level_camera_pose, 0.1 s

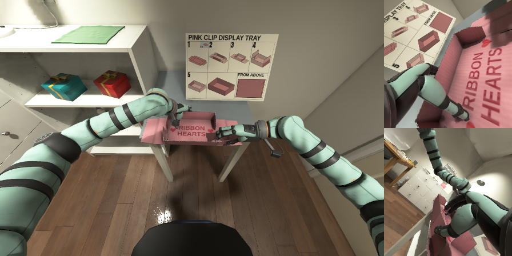R 121 412 259, -59 81 6, -80 -59 9, 42, tips 12 12 104, 18 66 105, 3 67 105. L -37 453 396, 4 100 4, -64 6 -76, 81, tips 14 11 103, 18 -89 104, 3 -90 105. Base. Head 0 39. Camera 1266, 0 79 61, 100 0 0
R530603315441581506420441509042t500500500i500500500m500500500 L491613349504600504436506424081t500500500i500500500m500500500 B500500500 E500500

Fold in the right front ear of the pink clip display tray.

R527602322441581507420441509041m500499500 L491615349505600506436508424073t502493502i500500501
